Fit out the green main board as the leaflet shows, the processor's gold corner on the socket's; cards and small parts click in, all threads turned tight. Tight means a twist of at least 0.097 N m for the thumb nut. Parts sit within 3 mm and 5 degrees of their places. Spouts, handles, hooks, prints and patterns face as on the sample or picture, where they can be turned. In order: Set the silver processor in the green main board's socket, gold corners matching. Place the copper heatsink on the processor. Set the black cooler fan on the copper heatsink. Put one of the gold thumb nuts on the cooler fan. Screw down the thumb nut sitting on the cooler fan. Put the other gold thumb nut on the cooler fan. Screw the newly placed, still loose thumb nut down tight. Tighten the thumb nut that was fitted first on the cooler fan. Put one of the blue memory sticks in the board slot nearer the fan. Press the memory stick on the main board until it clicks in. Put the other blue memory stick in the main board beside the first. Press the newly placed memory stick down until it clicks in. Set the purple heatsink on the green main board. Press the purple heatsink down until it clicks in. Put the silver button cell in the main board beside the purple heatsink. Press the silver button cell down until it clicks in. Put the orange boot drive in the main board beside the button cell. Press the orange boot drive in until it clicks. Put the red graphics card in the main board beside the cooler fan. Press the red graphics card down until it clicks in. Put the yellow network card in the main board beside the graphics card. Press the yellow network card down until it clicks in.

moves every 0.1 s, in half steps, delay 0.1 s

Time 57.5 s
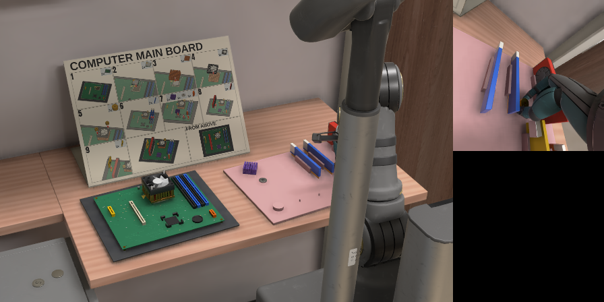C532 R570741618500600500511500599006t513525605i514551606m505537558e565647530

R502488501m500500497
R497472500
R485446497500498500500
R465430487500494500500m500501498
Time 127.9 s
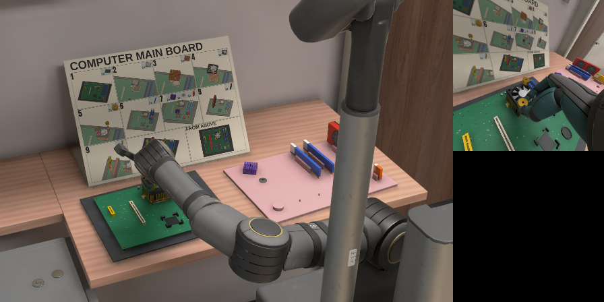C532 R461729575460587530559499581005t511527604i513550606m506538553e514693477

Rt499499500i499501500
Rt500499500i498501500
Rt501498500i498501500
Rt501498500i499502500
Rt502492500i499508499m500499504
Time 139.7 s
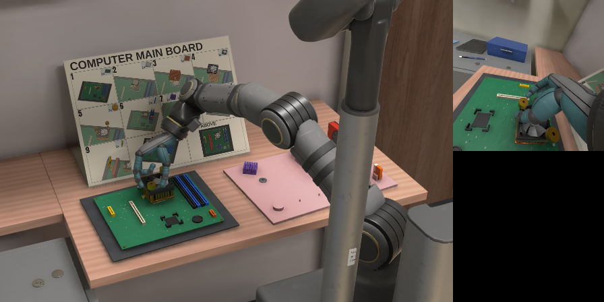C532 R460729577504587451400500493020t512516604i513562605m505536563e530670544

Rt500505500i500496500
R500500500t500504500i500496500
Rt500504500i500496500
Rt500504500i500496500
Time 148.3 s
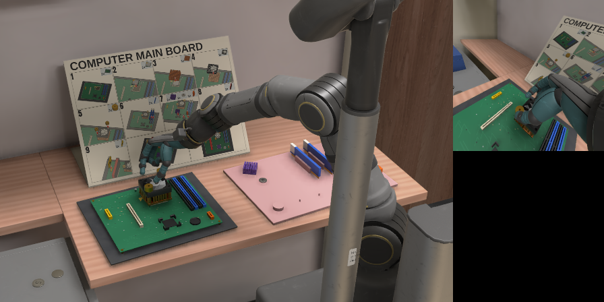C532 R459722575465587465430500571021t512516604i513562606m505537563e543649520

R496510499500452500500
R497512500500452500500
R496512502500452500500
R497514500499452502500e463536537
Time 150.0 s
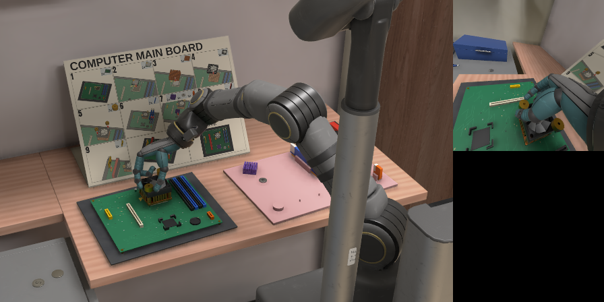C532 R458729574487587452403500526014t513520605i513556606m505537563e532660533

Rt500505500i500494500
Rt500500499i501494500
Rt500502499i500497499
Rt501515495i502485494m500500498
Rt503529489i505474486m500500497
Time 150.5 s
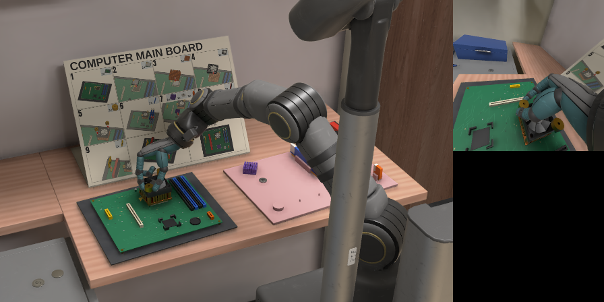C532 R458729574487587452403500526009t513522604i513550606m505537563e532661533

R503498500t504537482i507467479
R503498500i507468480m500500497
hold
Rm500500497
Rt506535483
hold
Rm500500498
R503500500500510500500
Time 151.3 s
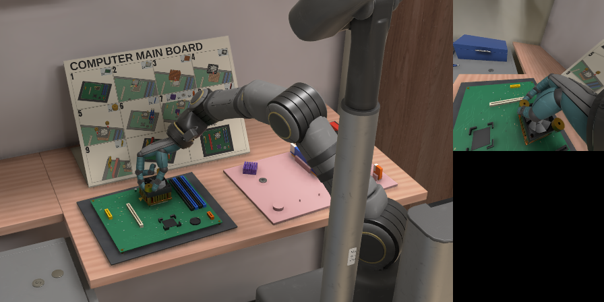C532 R458729574487587452403500526005t512525604i514549605m505537557e532660533

R503500500500524500500
R504498498500538500500t506535482m500500498
R506498499500548500500
R506498499500550500500
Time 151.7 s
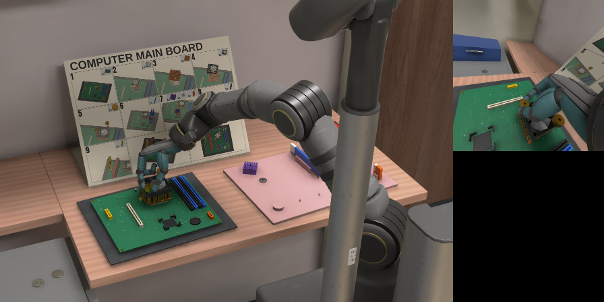C532 R458729574481587454408500538005t511525604i514549605m505537555e533658531

R507498500500552500500
R507498500500550500500t506528488i505473485m500501498
R506498499500550500500t506521492i503479490
R506500499500550500500t507517494i502482492
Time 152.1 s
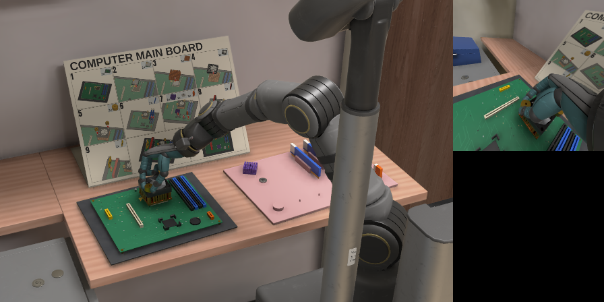C532 R458729573469586461422500563005t510526604i514549605m505538553e538653525

R506500499500552500500t508516495i502483493
R504498498500542500500t508516495i499482492
R500496500502528501500t508520493i495479489
Rt507515495i500481491
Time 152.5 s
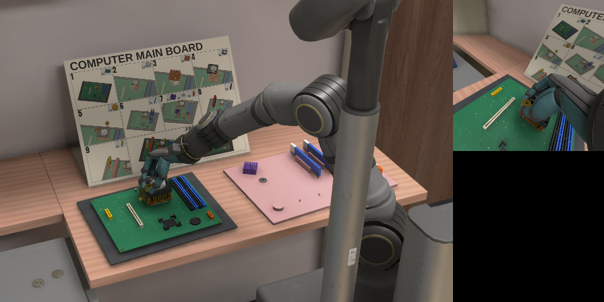C532 R458729573459586470441500581002t513529603i513549605m505538552e542650520

R511498508500504500500t502514495i504481491
R511498505t499516493i504479489
Rt497519490i504476486m500500501
Rt497514491i505475484
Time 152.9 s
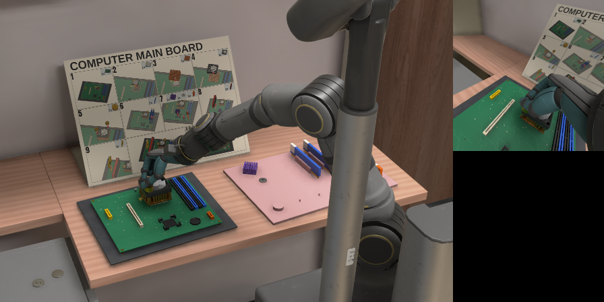C532 R457729573458586472444500583000t519541599i514545604m505538552e542649519

R504498501500500500500t498516490i506473481
hold
Rt498518490i506470481
hold
R503498500500500500500t497517490
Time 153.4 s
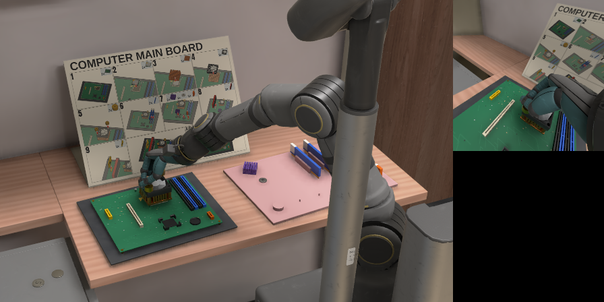C532 R457729573458586472445500583000t521543599i514543603m505538553e542650519

Rt496517489i507469480
hold
Rt496516489
Rt498516489i506471480
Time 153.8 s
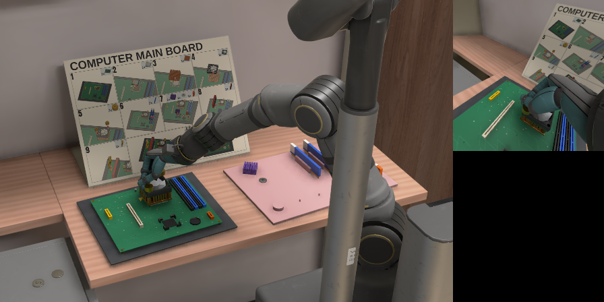C532 R457729574457586472445500584000t522545598i514541604m505538553e541650519

Rt498511492i505476485m500499501
Rt494494500i500495497m500499504
Rt492476505i497516503m500499506
Rt492471505i497523503m500498507
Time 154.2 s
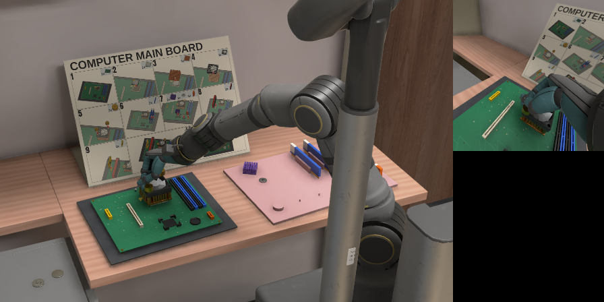C532 R456729574457586472445500584000t523545597i515540604m506538553e541650519

Rt493476504i497522502m500499504
Rt494482502i499512501m500499503
Rt497494501i499503500m500500502
Rt499499501
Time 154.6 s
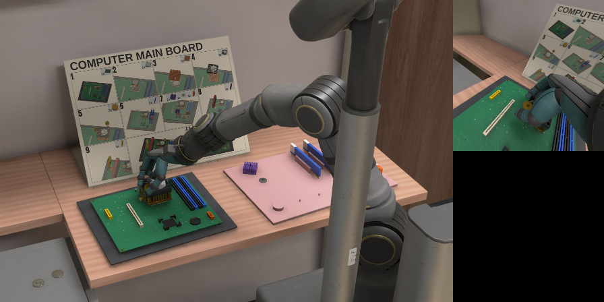C532 R457729573458586472445500583021t515517603i511564607m506536561e542650519

Rm500501501
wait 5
Rt499501501
hold
hold
hold
hold
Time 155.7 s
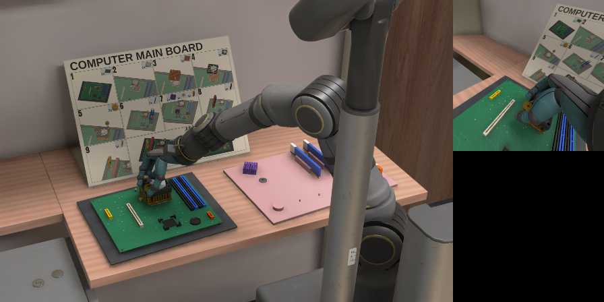C532 R457729573458586472445500583021t513516605i511564607m506536562e541650519

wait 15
R508498503500484500500
R512500504500470500500
R511500505500458500500
R506500505500454500500
R502498504500454500500
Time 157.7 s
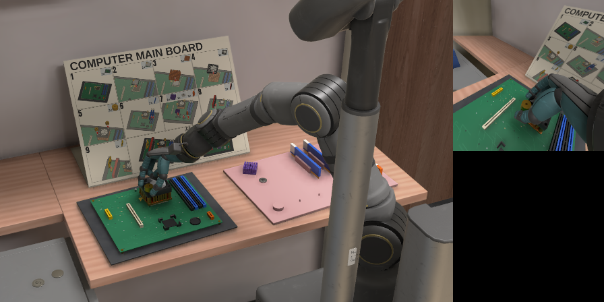C532 R458729573462586467435500576021t513516605i511564607m506536562e541650521

R499498504500454500500
R499498504500454500500
R498500503500454500500
R498500503500452500500
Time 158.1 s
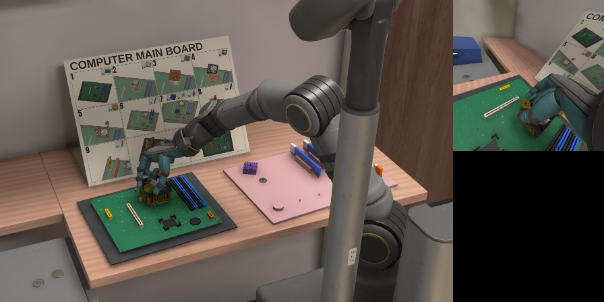C532 R458729574472587459417500556021t513516605i511564607m506536562e538653526

R498500503499454502500
R498498503499454502500
R499498502499454502500
R499498502500454500500
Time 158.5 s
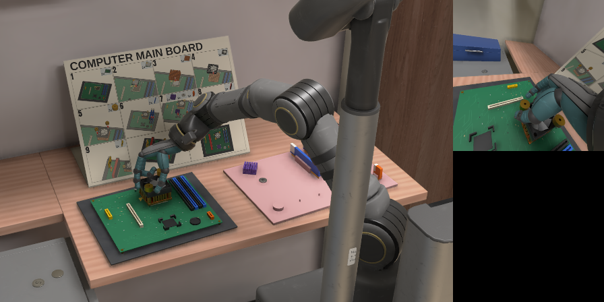C532 R458729574483587453405500533021t513516605i511564607m506536562e534658532

R499500502500454500500
R499500502500454500500
R499500502500456500500
R500498503500470500500
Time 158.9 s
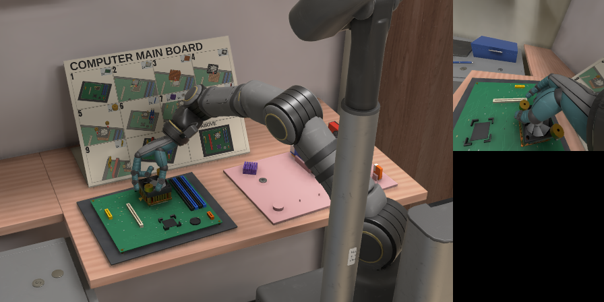C532 R458729574497587450400500507021t513516605i511564607m506536562e530665538

hold
hold
hold
hold
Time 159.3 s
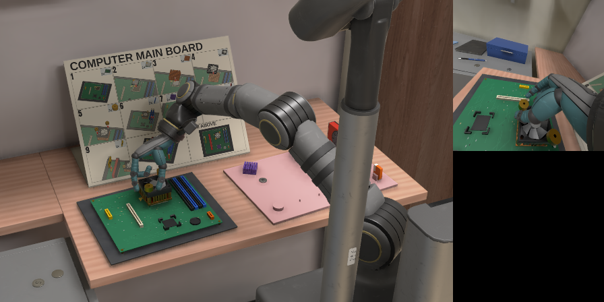C532 R458729574503587451400500493021t513516605i511564607m506536562e529669541

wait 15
R502500501498498499500t500504500i501486500
Rt500505500
Rt500505500i501485499
R502500501499500502500t500505500i501488498
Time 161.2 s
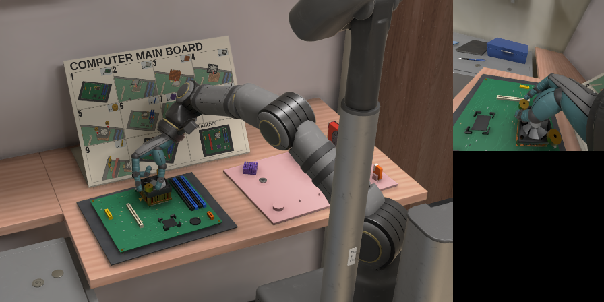C532 R458729574504587450400500493014t513519605i512555608m506536562e528670542

Rt500505500i500493499
Rt500500499i501493498
Rt501513496i503480493m500500499
Rt503527489i506468484m500500497
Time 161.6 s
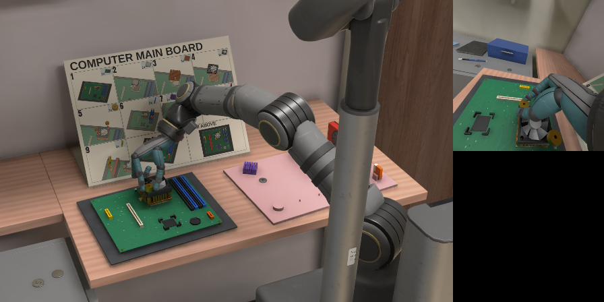C532 R458729574503586450400500493008t513522605i513549607m506537562e528670542

R504498501500508500500t504536482i506461474e499492487
R506496502500524500500i502463475m500500497
R505498506501540498500t506535483i506464475m500500497
R507498510501548498500i507466477
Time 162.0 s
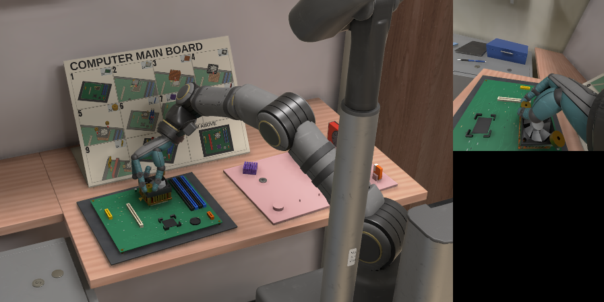C532 R458729572502586449400500496003t511524604i515543606m506537559e528669540

R507498510500552500500t508534483m500500497
R508498516502552501500t503531484i506472479
R507496518502554501500i505477482m500500497
R505498516503552500500t505532483i506477480
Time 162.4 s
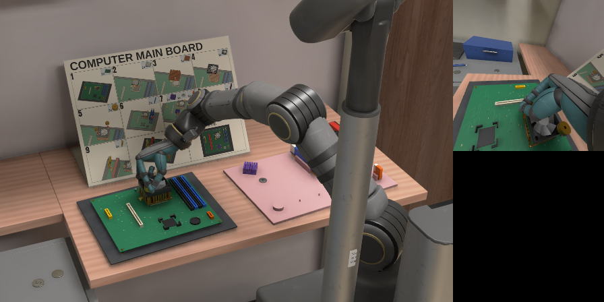C532 R458729572489586450403500523000t512530603i516531601m506537556e532661534

R507498515501554498500i506477480m500500498
R505498514500552500500m500501498
R503498512500544500500
Ri505479482
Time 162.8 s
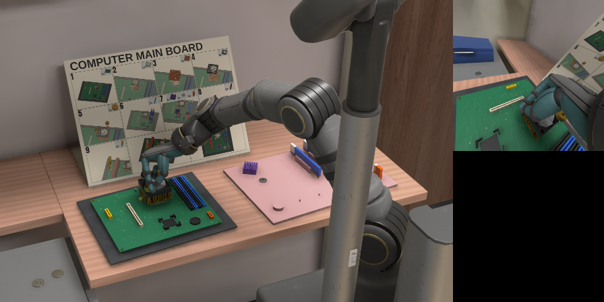C532 R459729572475586456413501550000t509530602i517528599m506537553e537655528

Ri503489490
R497498515502506501500i502490491
Rt508529484
hold
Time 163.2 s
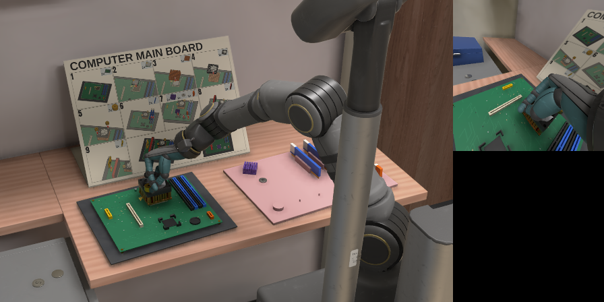C532 R459729572471586459419501559000t510534602i518521594m506538553e539653525

Rt507526485
R500500503500500500500
Rt506525485i503489491
hold
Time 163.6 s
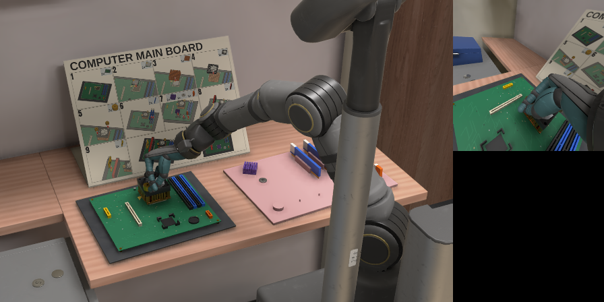C532 R459729572470586459420500560000t511537601i518521594m506538553e539653525

R497498508t505522486
Rt505520486i504486488
R500500503500500500500t504515490i503490492m500501499
Rt503509494i502496497m500501498
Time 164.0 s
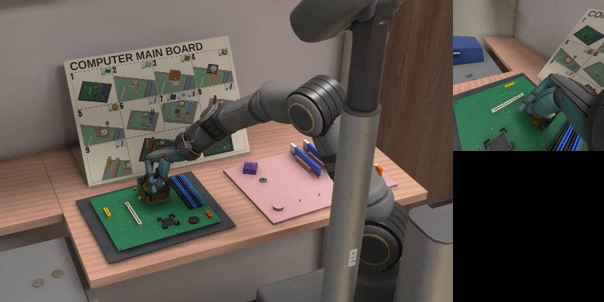C532 R459730571471586459420501559000t511540599i518523596m506538552e539652525

Rt502501498i501503502
Rt502493501i500510506m500501498
Rt501491502i499513507m500500501
Rm500499503
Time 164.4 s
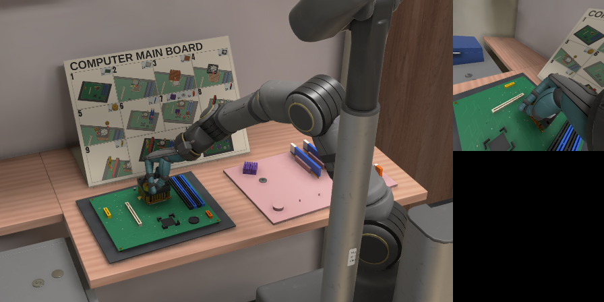C532 R459730571471586459419501559000t510538598i516525598m506539550e540652525

Ri502510505m500498505
Rt501495502
Rt501491503i501513506m500499504
Rt500484503i501524508m500500505
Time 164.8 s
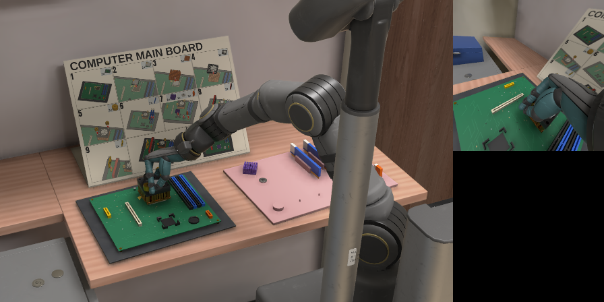C532 R459730571471586459420501559000t508536599i516529600m506537555e540652525

Rt501481502i500530507m500500505
Rt502486502i498526504m500500505
Rt502492502i497527501
Rt502497502i496531498
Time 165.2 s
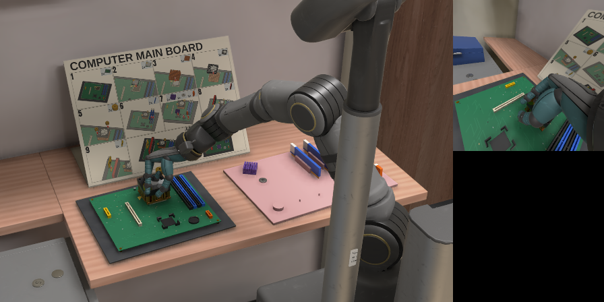C532 R460729571471586459419501559010t509518602i516543606m506537561e540652525

Rt502499501i496534496
Ri495530497
Ri494523497
Ri499498502
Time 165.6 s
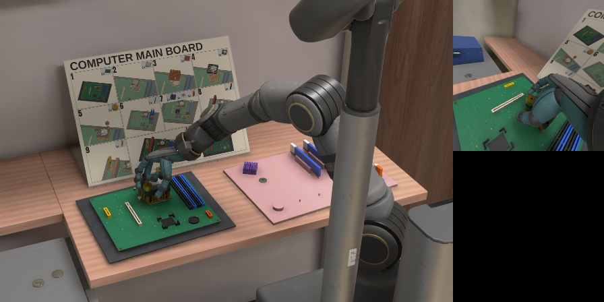C532 R459730572471586459420501559026t511516603i512573602m506537562e540652525

Rt501501501i501489504
Ri502487504
hold
hold
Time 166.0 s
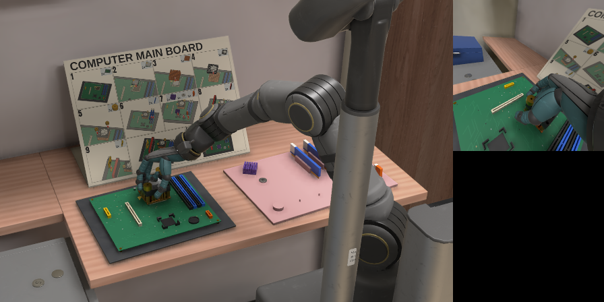C532 R459730571471586459420501559021t512516604i512564605m506537562e540652525

hold
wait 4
R501486506
R500474510500496500500
R499466509500482500500
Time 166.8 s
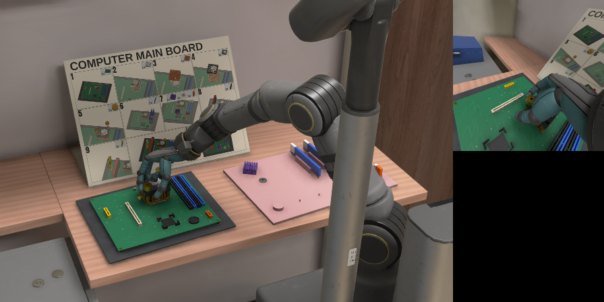C532 R459730571471586459420501559020t512517604i513562606m506537562e540652525

R499468509500468500500
R497472508502458501500
R496474512502454501500
R494480515500452503500
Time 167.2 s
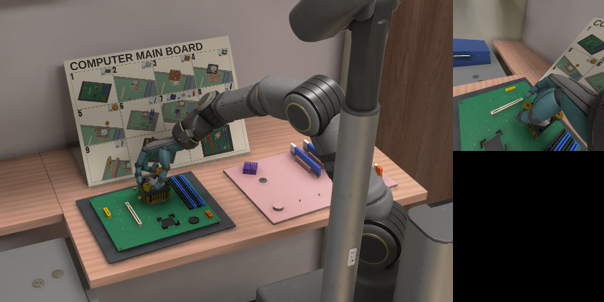C532 R459725572475586456414501551020t512517604i513562606m506537562e539654527

R493488520499452502500
R493500520499452502500
R493510520500452500500
R495518514500452500500
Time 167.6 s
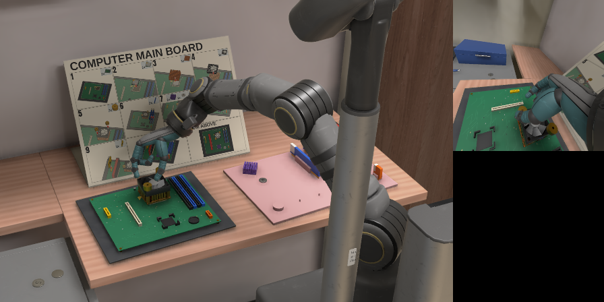C532 R458722575489587451403500522020t512517604i513562606m506537562e534660534

R497524510500454500500
R499528504500466500500
R500530503
R502522501499492502500
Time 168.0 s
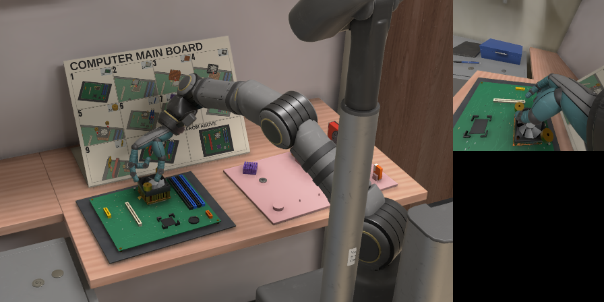C532 R457726577502587450400500497020t512517604i513562606m506537562e529670543

hold
hold
hold
hold
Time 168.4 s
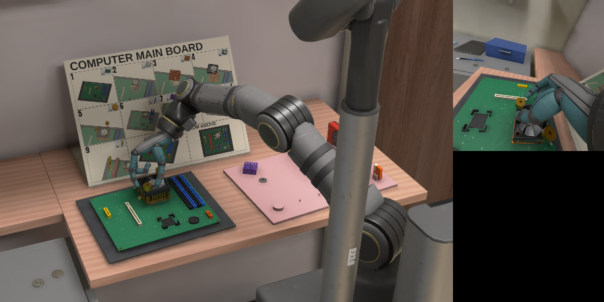C532 R457729577503586450400500493020t512517604i513562606m506537562e528672544

R501498498t500504500i500494500
R501500496
Ri500493500
Rt500504500i500493500
Rt500504500i500493500
